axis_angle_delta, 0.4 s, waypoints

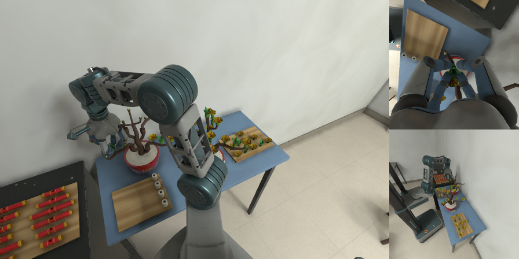R 558 -10 245, 9 1 -100, 76 -65 6, 22, tips 0 -20 157, 20 0 157, 0 21 157, -20 0 158. Base. Head -45 44. Camera -2 105 790, 51 -51 -69, -71 -71 0

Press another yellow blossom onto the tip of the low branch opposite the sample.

position: -0.5 -0.5 3.0; rotation: -0.28 0.87 -0.40 0.2; gripper: 2.2; thumb: 0.0 0.0 0.0; index: 0.0 0.0 0.0; middle: 0.0 0.0 0.0; ring: 0.0 0.0 0.0
base: 0.0 0.0 0.0
